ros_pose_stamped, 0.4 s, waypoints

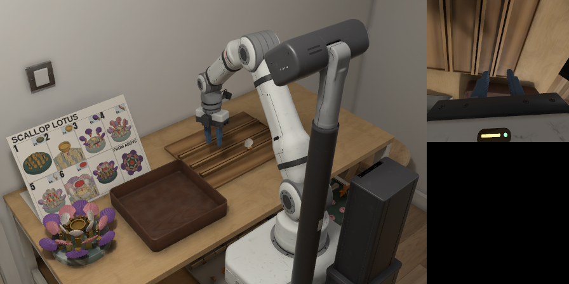R 564 -104 130, -14 4 -99, -95 -28 12, 34. Base. Camera -575 844 1205, 62 -52 -59, -64 -77 0
pose: {position: {x: 0.5637, y: -0.1044, z: 0.1297}, orientation: {x: 0.796, y: -0.601, z: -0.068, w: 0.027}}
gripper: {position: 0.0344}
base: {forward: 0.0000, left: 0.0000, turn_left: 0.000}

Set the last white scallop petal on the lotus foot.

pose: {position: {x: 0.5696, y: -0.2682, z: 0.0971}, orientation: {x: 0.698, y: -0.711, z: -0.061, w: 0.057}}
base: {forward: -0.0002, left: 0.0000, turn_left: 0.000}
